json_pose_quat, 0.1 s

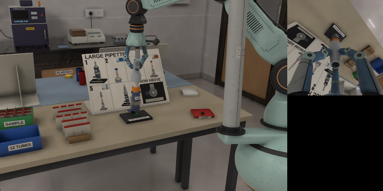R 301 500 248, 0 1 -100, -56 83 1, 22, tips 0 -19 146, 17 9 146, -16 10 146. Base. Camera -902 531 555, 94 -5 -35, -5 -100 1
{"arm": {"position": [0.301, 0.500, 0.248], "rotation": [0.004, -0.294, 0.956, 0.004], "gripper": 0.022, "thumb": [0.000, -0.019, 0.146], "index": [0.017, 0.009, 0.146], "middle": [-0.016, 0.010, 0.146]}, "base": [0.000, 0.000, 0.000]}

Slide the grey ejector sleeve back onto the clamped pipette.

{"arm": {"position": [0.300, 0.500, 0.229], "rotation": [0.005, -0.294, 0.956, 0.005], "gripper": 0.007, "thumb": [0.000, 0.004, 0.133], "index": [-0.012, -0.008, 0.125], "middle": [0.012, -0.006, 0.126]}}
